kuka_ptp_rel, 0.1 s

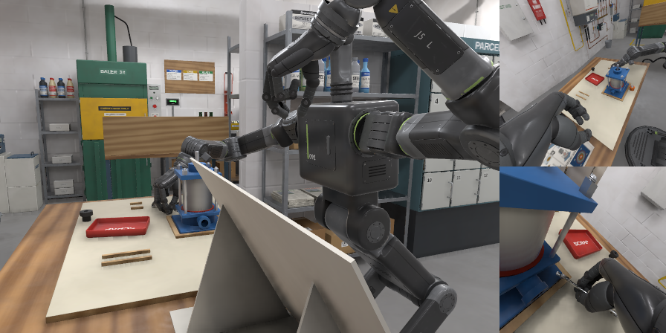R joints 57 58 -57 114 53 -60 35, 505 -210 27, 5 9 -99, 94 33 8, 0, tips 15 41 123, 24 50 125, 6 50 124, -10 43 56, -22 42 51. L joints 109 78 -61 98 125 -95 8, 360 331 343, -22 -31 -93, -82 58 0, 14, tips 15 -32 125, 24 -62 125, 6 -61 125, -10 -40 66, -21 -39 59. Torso joints 247. Base. Camera 660 886 343, -36 -92 -16, -93 37 1

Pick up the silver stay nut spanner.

R: SET_thumb({thumb_x -0.1, thumb_y -1.1, thumb_z 0.0})
R: SET_index({index_x -0.1, index_y 1.7, index_z 0.0})
R: SET_middle({middle_x 0.0, middle_y 1.7, middle_z 0.0})
L: GRIP(14.7)
